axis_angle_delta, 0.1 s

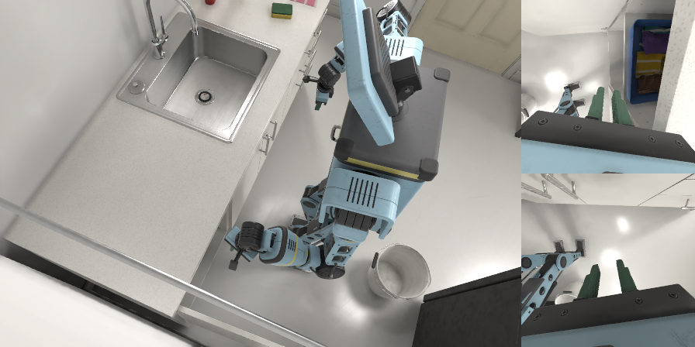R 170 -414 773, 2 1 -100, 17 -98 -1, 30. L 288 367 878, 20 4 -98, 92 -35 18, 16. Base. Camera 199 672 2173, 7 -43 -90, -95 -31 7

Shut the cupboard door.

right position: 0.1 0.0 0.1; rotation: -0.14 -0.99 0.02 0.2
left position: -0.3 0.6 0.6; rotation: 0.66 -0.26 0.71 0.7
base: 0.0 0.0 0.0
